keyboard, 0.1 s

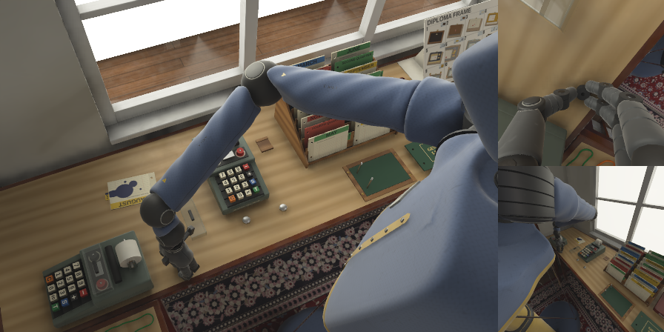R -174 1333 475, 0 100 0, 81 0 -59, 12, tips 0 -18 176, 15 17 178, -15 17 178. Base. Camera 1357, 3 84 54, 100 -3 0

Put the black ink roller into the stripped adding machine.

> x12
